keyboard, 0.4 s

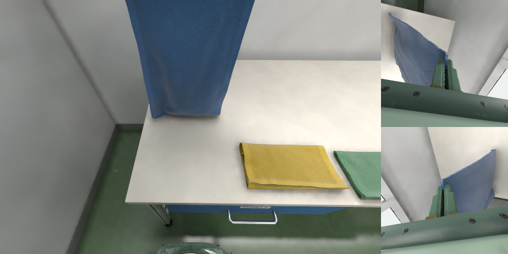R 128 58 438, 1 77 64, -1 64 -77, 3. L -132 58 440, 1 77 64, 2 -64 77, 3. Base. Head 0 52. Camera 1321, 0 79 61, 100 0 0

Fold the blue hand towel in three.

R> f39 s39 k4 x3 L> a1 f38 s39 k4
